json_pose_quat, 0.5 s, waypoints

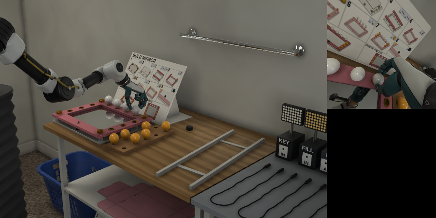R 587 -465 86, 0 0 -100, 70 -71 0, 33, tips 15 23 124, 24 70 125, 6 72 126, -10 43 56, -22 42 51. Base. Camera -1273 -1166 779, 90 27 -34, 29 -96 -1
{"arm": {"position": [0.587, -0.465, 0.086], "rotation": [0.002, 0.925, 0.380, 0.001], "gripper": 0.033, "thumb": [0.015, 0.023, 0.124], "index": [0.024, 0.070, 0.125], "middle": [0.006, 0.072, 0.126], "ring": [-0.010, 0.043, 0.056], "little": [-0.022, 0.042, 0.051]}, "base": [0.000, 0.000, 0.000]}

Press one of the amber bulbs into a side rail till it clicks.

{"arm": {"position": [0.588, -0.465, 0.084], "rotation": [0.001, 0.925, 0.380, 0.001], "gripper": 0.050, "thumb": [0.015, 0.014, 0.124], "index": [0.023, 0.078, 0.125], "middle": [0.007, 0.079, 0.126], "ring": [-0.010, 0.041, 0.065], "little": [-0.021, 0.040, 0.057]}, "base": [0.000, 0.000, -0.001]}
